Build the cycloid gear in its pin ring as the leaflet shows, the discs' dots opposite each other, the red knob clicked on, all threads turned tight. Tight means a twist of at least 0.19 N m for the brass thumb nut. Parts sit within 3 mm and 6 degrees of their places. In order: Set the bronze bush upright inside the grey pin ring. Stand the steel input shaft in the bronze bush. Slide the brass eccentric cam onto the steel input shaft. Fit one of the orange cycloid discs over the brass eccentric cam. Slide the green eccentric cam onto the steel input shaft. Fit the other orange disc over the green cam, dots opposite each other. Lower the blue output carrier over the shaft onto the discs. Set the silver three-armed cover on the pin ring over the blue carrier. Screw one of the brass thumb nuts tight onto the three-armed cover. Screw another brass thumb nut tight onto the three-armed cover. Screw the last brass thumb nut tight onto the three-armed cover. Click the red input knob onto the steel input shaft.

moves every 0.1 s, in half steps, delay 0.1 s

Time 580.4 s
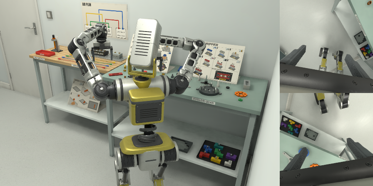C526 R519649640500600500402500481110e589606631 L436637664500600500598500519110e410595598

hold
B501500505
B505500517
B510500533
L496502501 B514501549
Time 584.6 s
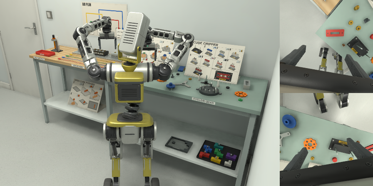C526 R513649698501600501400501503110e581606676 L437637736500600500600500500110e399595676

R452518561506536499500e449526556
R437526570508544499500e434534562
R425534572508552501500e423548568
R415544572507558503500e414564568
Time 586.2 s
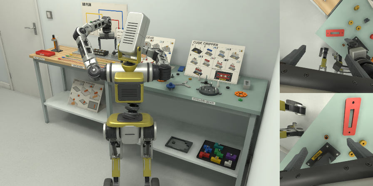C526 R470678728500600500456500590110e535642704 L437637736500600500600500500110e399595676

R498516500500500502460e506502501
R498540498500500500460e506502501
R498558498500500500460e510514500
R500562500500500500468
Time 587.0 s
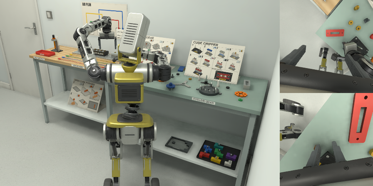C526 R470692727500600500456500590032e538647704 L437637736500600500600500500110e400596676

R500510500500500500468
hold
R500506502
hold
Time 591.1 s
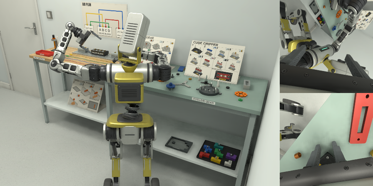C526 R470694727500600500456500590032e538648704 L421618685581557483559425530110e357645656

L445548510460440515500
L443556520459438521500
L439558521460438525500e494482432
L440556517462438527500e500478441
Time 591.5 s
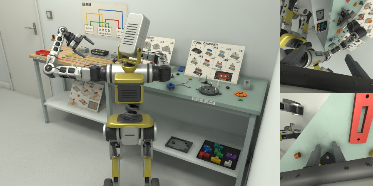C526 R470693727500600500456500590032e538648704 L409627685578562500544445571110e353646637

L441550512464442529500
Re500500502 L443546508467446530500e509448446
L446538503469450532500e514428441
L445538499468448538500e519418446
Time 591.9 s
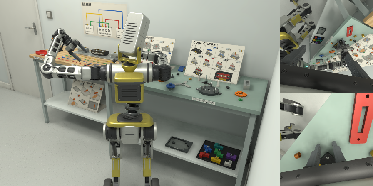C526 R470693727500600500456500590032e538648704 L398637688564576511520470593110e353641627

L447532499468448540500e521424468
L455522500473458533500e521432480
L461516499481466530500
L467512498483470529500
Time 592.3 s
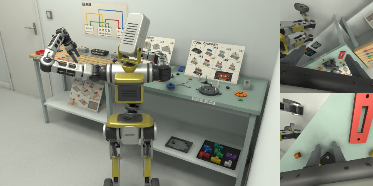C526 R470693727500600500456500590032e538648704 L388644688539591511491491599110e357626619

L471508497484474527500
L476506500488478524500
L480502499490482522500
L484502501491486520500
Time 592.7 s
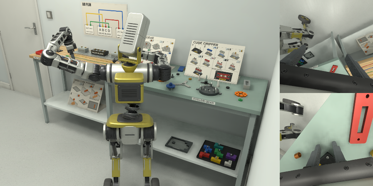C526 R470693727500600500456500590032e538648704 L380646688517598506471500596110e361616618

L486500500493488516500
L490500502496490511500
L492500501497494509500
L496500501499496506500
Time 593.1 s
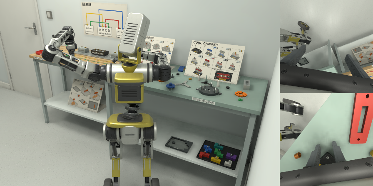C526 R470694727500600500456500590032e538648704 L377646688503600501460500592110e364610619

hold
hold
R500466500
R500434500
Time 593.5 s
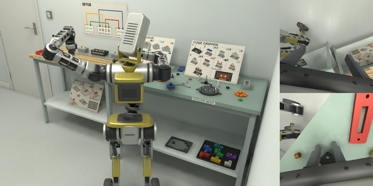C526 R470693727500600500456500590032e538648704 L376646688500600500458500591110e364609619

R500422500
R500434500e497444494
R500460500e497458496
Re500482498
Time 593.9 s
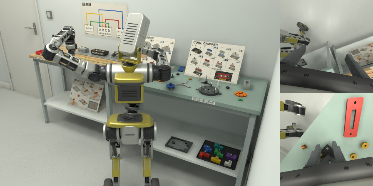C526 R470679727500600500456500590032e537639704 L377646688500600500459500591110e364609619

hold
hold
R513498483503530493500e510480496
R525498469504560485500e513464494
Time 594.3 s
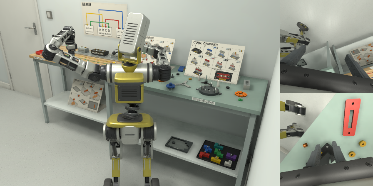C526 R470678727500600500456500590032e537637703 L377646688500600500459500591110e364609619

R530498464503576481500e507460493
R528500465501578480500e500458490
R528504465499580480500e496466490
R524504463497580480500e494464489
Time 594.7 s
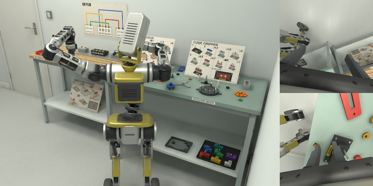C526 R476678720512599499504501600032e538629702 L377646688500600500459500591110e364609619

R524508463493580481500e497476492 L500500500
R522514464491578481500
R519526470489568486500
R512532478492552489500
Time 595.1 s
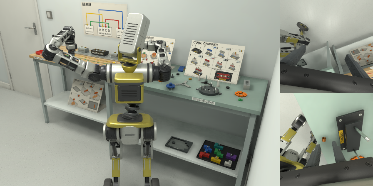C526 R481680712522596484559500581032e538624700 L376646688500600500459500591110e364609619

R506524487495528495500
hold
hold
R500500500500500500500
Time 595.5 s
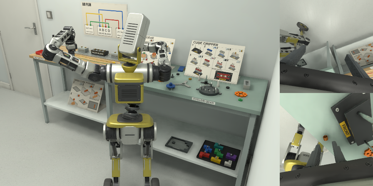C526 R482684709521595475577500564032e539627701 L376646688500600500459500591110e364609619

hold
R500504500
R500528500
R500552500500502500500
R500550500
R500534500
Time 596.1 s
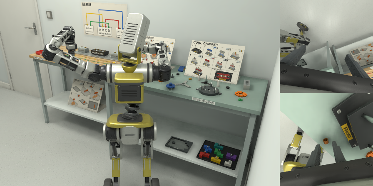C526 R482690709521594475577500564032e539630702 L376646688500600500459500591110e364609619

R500516500
hold
hold
R500500500500500500490
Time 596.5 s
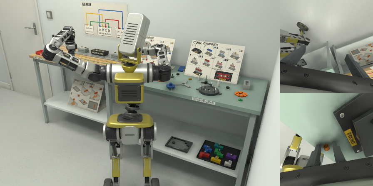C526 R482694709521594475577500563032e539632703 L376646688500600500459500591110e364609619

hold
hold
hold
R500500500500500500491
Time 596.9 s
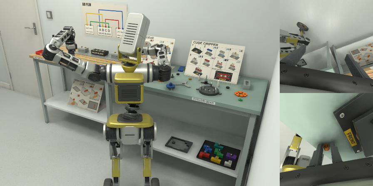C526 R482694709521594475577500563022e539632703 L376646688500600500459500591110e364609619

hold
R498500500500500500497
hold
R500500500
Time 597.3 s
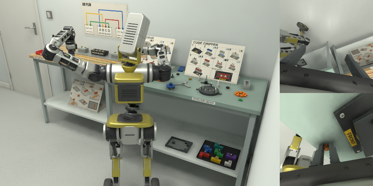C526 R482694709521594475577500563015e539632703 L376646688500600500459500591110e364609619

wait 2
R498486502507498507500
R497472505517496515500
R493472509529490527500
R490482512539486536500
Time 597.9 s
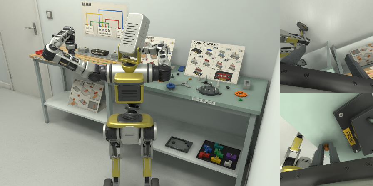C526 R482691710516597481576500565015e542629702 L376646688500600500459500591110e364609619

R487488517542484541500
R485490519540484544500
R483494521540484546500
R483500519538486546500
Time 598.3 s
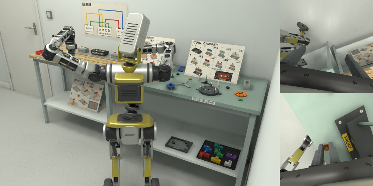C526 R479688713489599511569500573015e557627699 L376646688500600500459500591110e364609619

R484502515537486546500
R484502513537484548500
R486502511535484551500
R487504508533484549500
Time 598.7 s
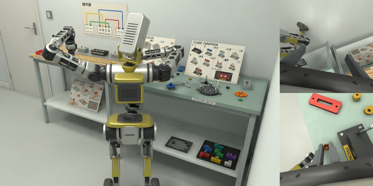C526 R476688717455582534560500580015e572634695 L376646688500600500459500591110e364609619

R491512506528486542500e554574474
R494516503520490531500
R496518501511494516500
R498516500
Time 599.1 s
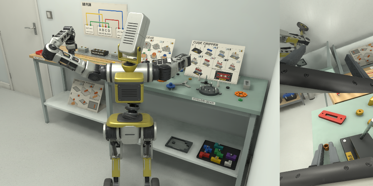C526 R474690718430557542552500586015e583649689 L377646688500600500459500591110e364609619

R500510502
hold
hold
hold
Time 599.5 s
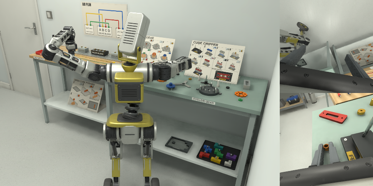C526 R473693718428555543551500586015e584652688 L377646688500600500459500591110e364609619

R500500500500500500517
hold
hold
hold
hold
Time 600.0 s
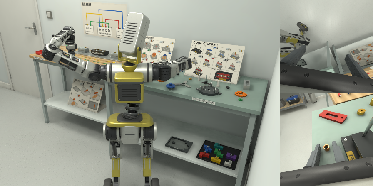C526 R473693718428555543551500586032e584652688 L376646688500600500459500591110e364609619

hold
R500492500495502493500
R502480500486506476500
R504476499477508459500
R508482499466512447500
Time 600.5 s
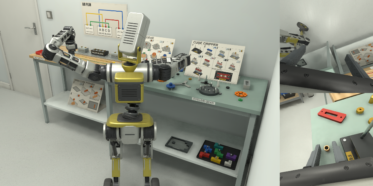C526 R474690718436565540553500585032e582647690 L377646688500600500459500591110e364609619

R508486499461514440500
R505486495456514437500
R501486494455512439500
R495486497454512443500
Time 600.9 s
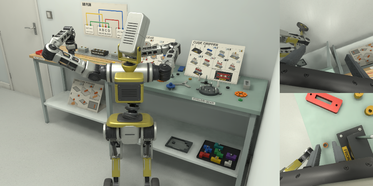C526 R475687718474594521561499579032e564627697 L376646688500600500459500591110e364609619

R495488497462510454500
R497492496479506475500
hold
hold
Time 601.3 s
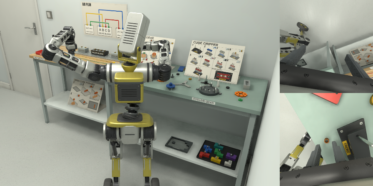C526 R474685717500600499566500576032e544623700 L376647688500600500459500591110e364609619

hold
R498524502
R500544502
R500544500
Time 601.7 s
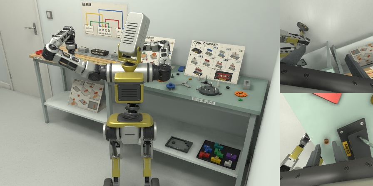C526 R474688717500600500566500575032e544624700 L376646688500600500459500591110e364609619

R500530500
R500516500
hold
hold
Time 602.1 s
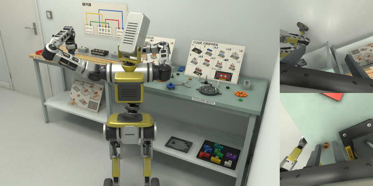C526 R475694717500600500566500575032e544628701 L376646688500600500459500591110e364609619

R500500500500500500490
hold
hold
hold
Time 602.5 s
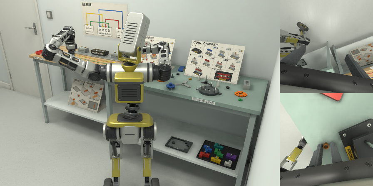C526 R475694717500600500566500575022e544628701 L376646688500600500459500591110e364609619

R500498500500500500490
hold
R500500500500500500495
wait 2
R500496500 L500496500
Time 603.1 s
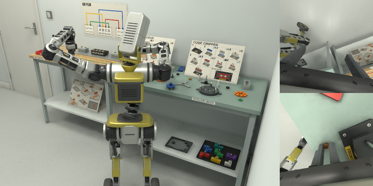C526 R475694717500600500566500575015e544628701 L376646688500600500459500591110e364609619

R500486500e500480498 L500486500e500490502
R500470500e500464498 L500470500e498474502
R500456500e500454498 L500456500e500458502
R500446500e502452498 L500448500e502452502
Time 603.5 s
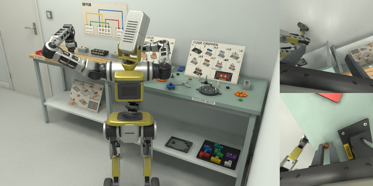C526 R475689717500600500566500575015e544624701 L376642688500600500459500591110e364606619

R500448500e502454498 L500450500e502454502
R500452500e502456500 L500454500e502456502
R500458500e500458500 L500458500e500458500
R500458500e500458500 L500458500e500458500
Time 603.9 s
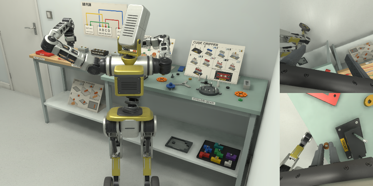C526 R475678717500600500566500575015e544614701 L376631688500600500459500591110e365596620

R500460500e500458500 L500460500e500458500
R500460500e500460500 L500460500e500458500
R500462500e500460500 L500460500e498460500
R500468500e500462502 L500466500e496464501
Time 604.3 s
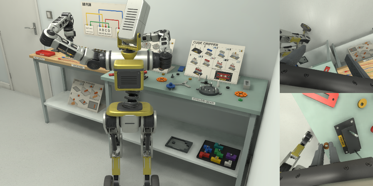C526 R475670717500600500566500575015e544605701 L376624688500600500459500591110e365587620

R500480500e500474502 L500480500e496474499
Re500492502
hold
L500500500
